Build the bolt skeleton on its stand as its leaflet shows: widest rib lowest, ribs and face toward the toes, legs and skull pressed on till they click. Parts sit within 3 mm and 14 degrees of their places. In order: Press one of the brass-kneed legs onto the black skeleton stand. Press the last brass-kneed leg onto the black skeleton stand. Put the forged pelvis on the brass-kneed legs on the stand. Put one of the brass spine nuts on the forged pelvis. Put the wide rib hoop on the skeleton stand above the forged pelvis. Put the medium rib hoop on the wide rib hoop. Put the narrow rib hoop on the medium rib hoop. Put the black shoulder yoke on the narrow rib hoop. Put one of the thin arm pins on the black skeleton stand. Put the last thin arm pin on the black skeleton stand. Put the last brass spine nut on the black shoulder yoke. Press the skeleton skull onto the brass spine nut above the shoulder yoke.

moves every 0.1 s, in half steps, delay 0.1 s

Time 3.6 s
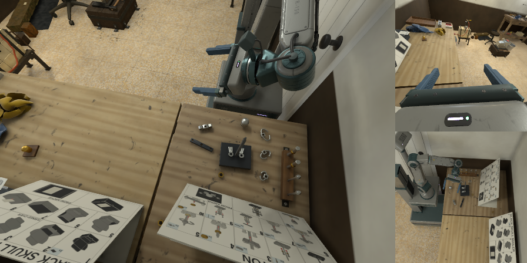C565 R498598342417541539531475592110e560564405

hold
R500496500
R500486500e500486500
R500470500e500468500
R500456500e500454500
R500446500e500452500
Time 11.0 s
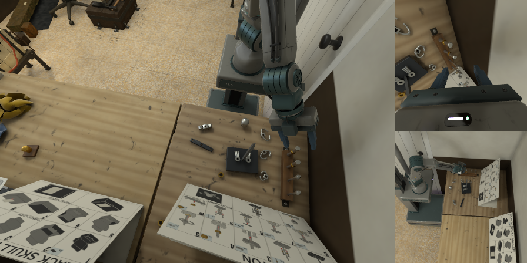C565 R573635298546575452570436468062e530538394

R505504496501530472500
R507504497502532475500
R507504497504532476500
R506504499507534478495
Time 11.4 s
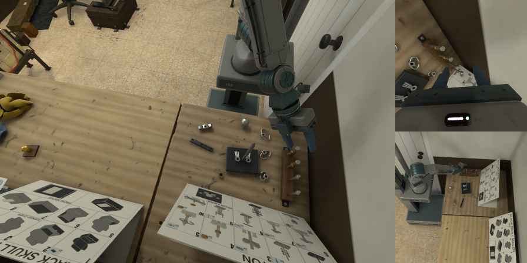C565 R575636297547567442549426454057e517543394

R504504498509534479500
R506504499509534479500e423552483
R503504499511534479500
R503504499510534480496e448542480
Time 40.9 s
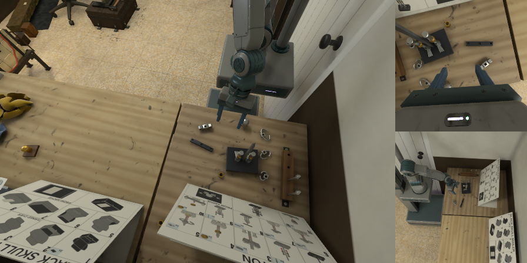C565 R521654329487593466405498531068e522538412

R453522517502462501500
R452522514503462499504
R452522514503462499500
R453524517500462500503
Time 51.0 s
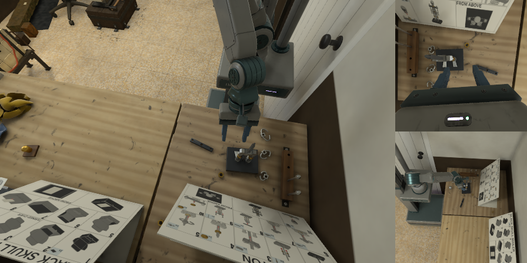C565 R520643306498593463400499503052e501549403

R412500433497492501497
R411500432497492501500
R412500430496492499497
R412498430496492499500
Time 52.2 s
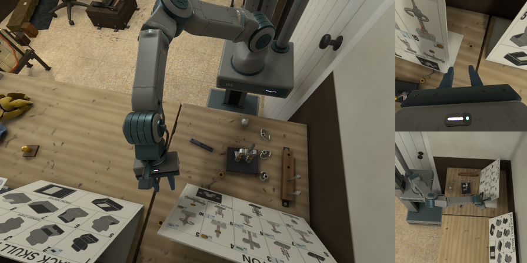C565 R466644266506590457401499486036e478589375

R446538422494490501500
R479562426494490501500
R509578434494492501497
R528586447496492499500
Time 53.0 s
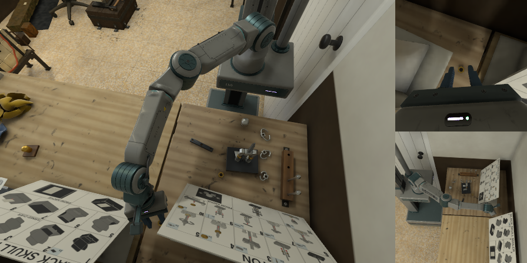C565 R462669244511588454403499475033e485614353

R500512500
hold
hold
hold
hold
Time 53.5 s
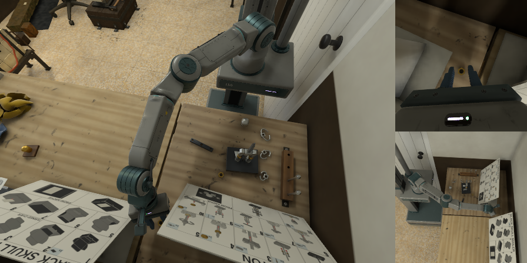C565 R462671243511588454403499475033e485615353

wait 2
R500508500500510500500
R500516500500518500500
R500526500500518500500
R500528500500512500500
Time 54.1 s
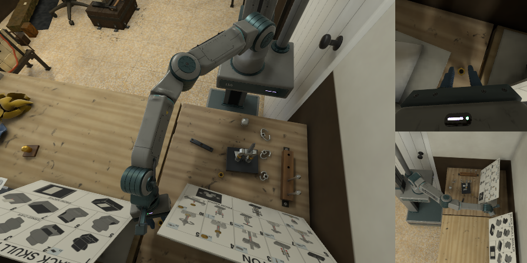C565 R462674243506588453401499484033e484614355

R501520498
hold
hold
hold
R500500500500500500467
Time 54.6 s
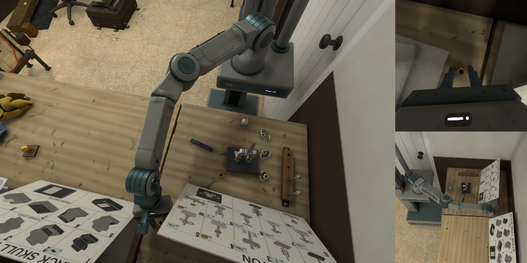C565 R462677243505588453401499486033e484615355

hold
hold
hold
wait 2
R499472502
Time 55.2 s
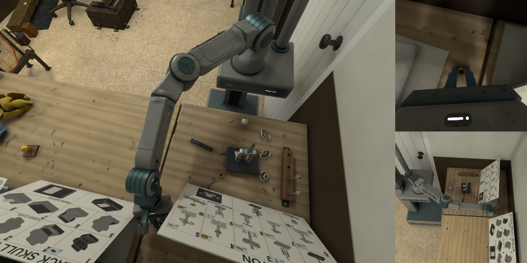C565 R462677243505588453401499486018e484615355

R495442508
R484414525500502500500
R471408541500504500500
R460404550500506500500
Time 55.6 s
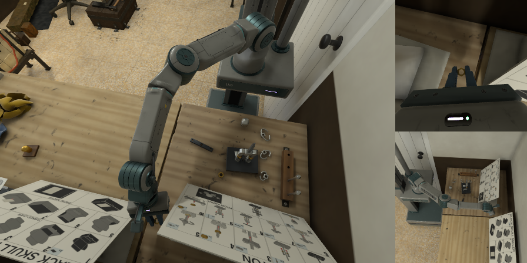C565 R459663247504588453401498488018e482606359

R461404556
R464404558500506500500
R474404562500506500500
R506412564501508498500
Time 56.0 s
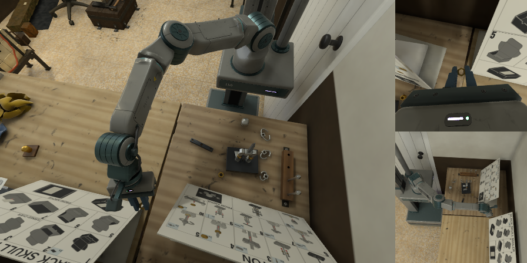C565 R452643259502588452400498492018e478594371

R542426563501506498500
R578448556500506500500
R597468549500506500500
R607480544501506498500
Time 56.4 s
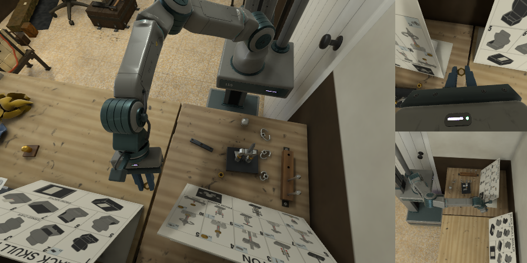C565 R465632270500588452400498497018e479579385

R610482543501506498500
R610482543501506498500
R611482542501506498500
R610480541501506498500
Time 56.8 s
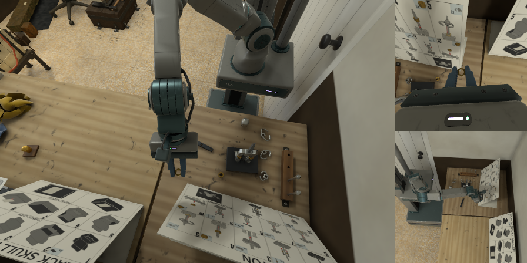C565 R487629279498588452400499501018e486564394

R609480542
R609482542502504501500
R609482542502506501500
R610482541500506500500
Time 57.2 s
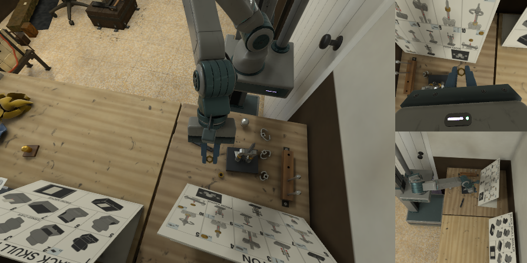C565 R509625287496588452400498505018e499552399

R609482542500506500500
R607482544501506498500
R602484541501504498500
R577502531501504498500
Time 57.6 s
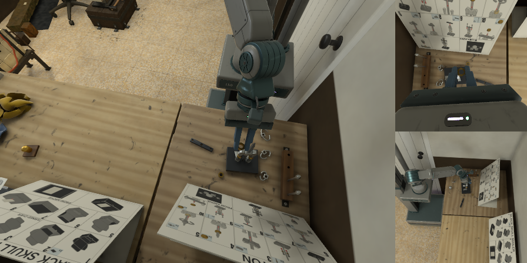C565 R530621295494588452400498509018e514542404

R547520519
R520520506
R506508502
hold
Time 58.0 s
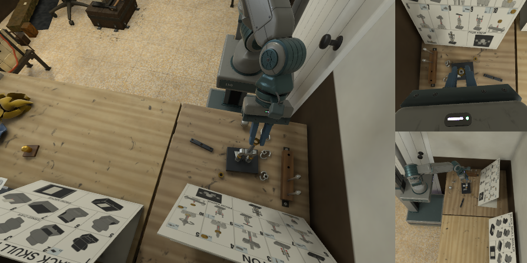C565 R537624297494588453401499510018e518540404

hold
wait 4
R500508500
R501516498499500502500
R501522498
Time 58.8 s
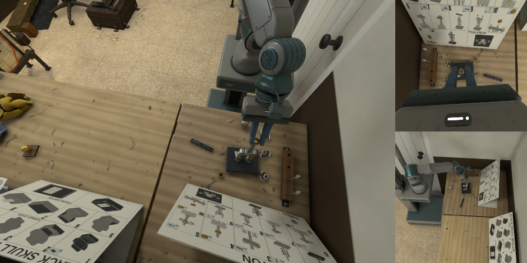C565 R536625297494588453401499510018e519540403

R503520499
R500520500
R499518502
R500512500
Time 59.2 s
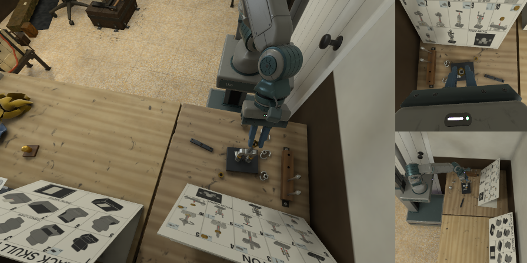C565 R537629297493588452401498510018e520540402

hold
hold
hold
R500516500
R500534500
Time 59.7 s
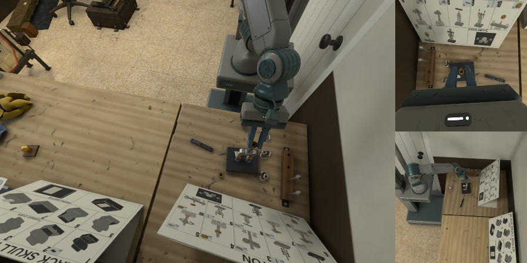C565 R537630297493588452401498510018e520540401

R500546500
R499546502
R499542502
R500540500
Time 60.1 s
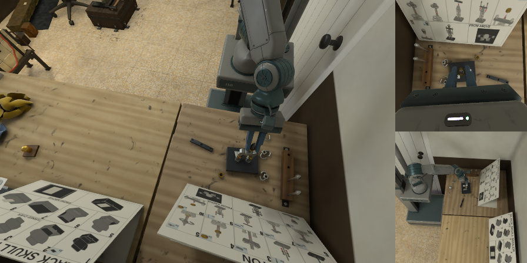C565 R537639297494588452401498510018e520540396

R500532500
R500522500
R500510500
R500504500
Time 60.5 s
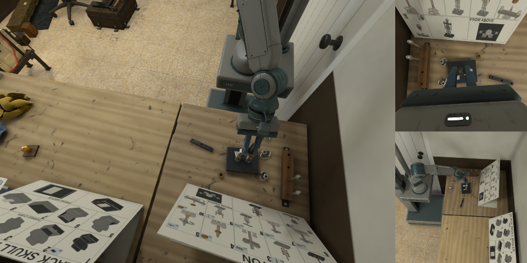C565 R537645297494588452401498510018e521541393

hold
hold
R500500500500500500514
R500500500500500500508
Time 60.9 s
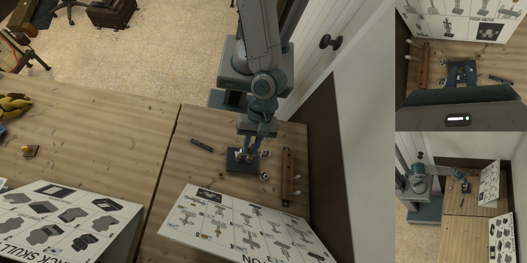C565 R537645297493587452401498510033e521541393

hold
R500502500
hold
hold
R501478510
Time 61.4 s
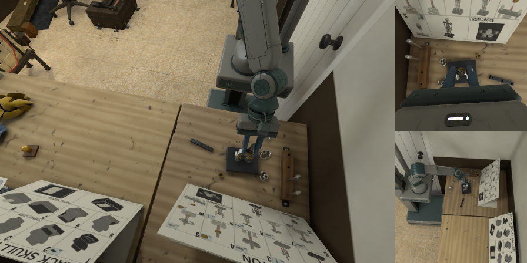C565 R537645297494587452401498510026e521541393

R503456521500502500506
R509450530500510500500
R519470534503522499512
R525500531506532499500
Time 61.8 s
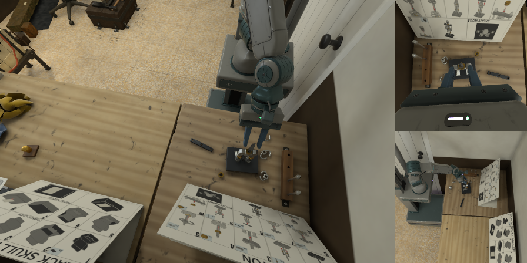C565 R538637303490588453401498517040e527537401

R528522530506536499506
R528532530505538496500
R527534527505538496505
R528534530504538498500
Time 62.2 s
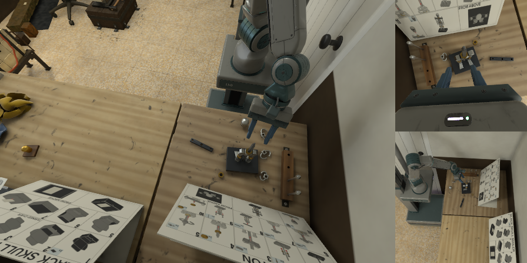C565 R544642308481589459409500542051e538535399

R529536529504538498505
R528534530504538498500
R528536530505538496504
R529536529503538495500
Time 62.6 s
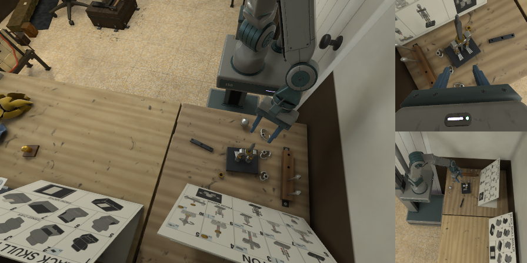C565 R550649314473591467423500564060e540536392

R531536530503540495505
R531536530504540498500e495516453
R529536529504538498505e494518451
R529536529505538496500
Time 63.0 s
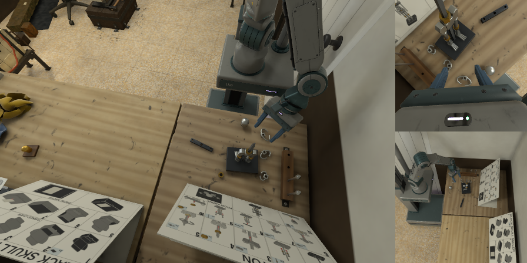C565 R556656320468592477443501582070e539539383

R531536530503538495504
R531540530503538495500
R529546529502534497500
R520550520502526497500
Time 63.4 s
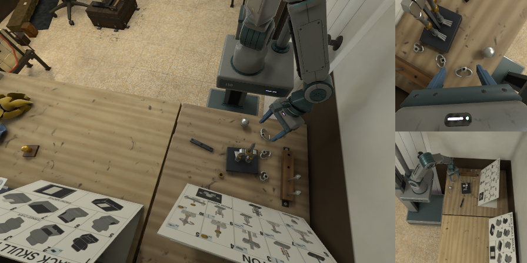C565 R562664325466593487466501594074e541544374

R511548512501514498500
R504532505
hold
hold
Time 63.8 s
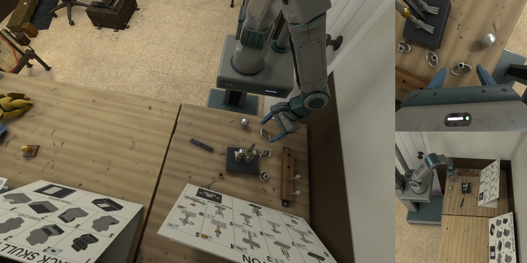C565 R564671327466594489472501596074e541547367

hold
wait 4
R501512498
R501524498503502499500
R501532498e493522467
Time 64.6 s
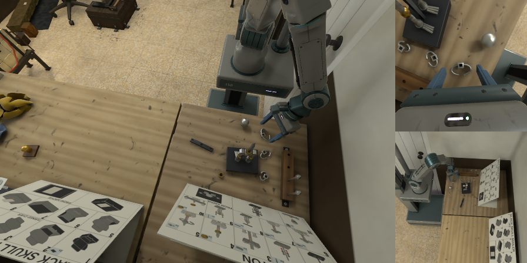C565 R564672327466594489472501596074e541548365

R500528500e494520472
R500518500
hold
hold
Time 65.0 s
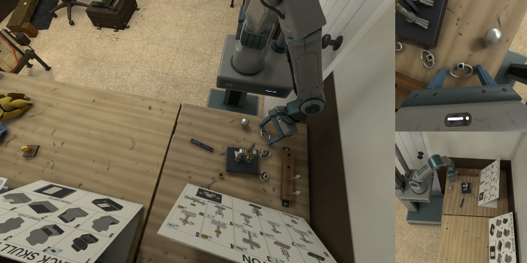C565 R564677327466594491472499596074e541551361

hold
R500500500500500500460
R500500500500500500460
R500500500500500500460
R500500500500500500490
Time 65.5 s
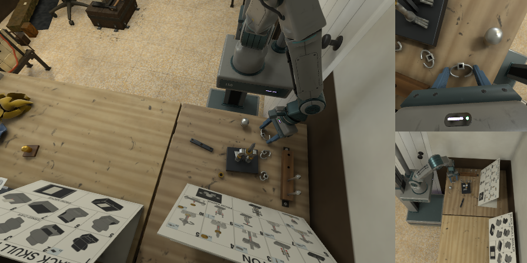C565 R564677327466594491472499596059e541551361

R500500500500500500490
R500500500500500500490
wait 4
R498472499500498500500
R493446496500494500500
R483428486498482499500
R473432475500470500500
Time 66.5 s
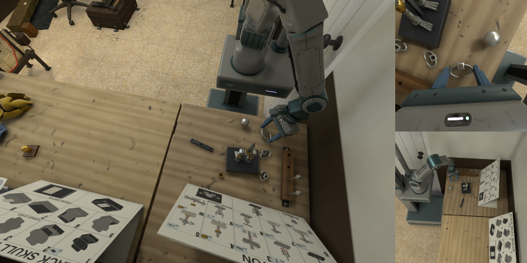C565 R563671326467594490469500595059e540546369

R467438466500462500500
R467442466500460500500
R467444466500460500500
R467444466500460500500
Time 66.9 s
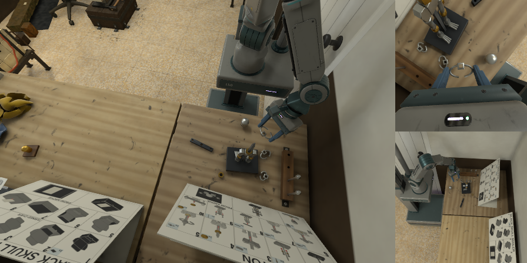C565 R557658320471594482446499584059e537540382

R467444466500460500500
R467444466499460502500e484486550
R466444468499460502500
R466444468500460500500
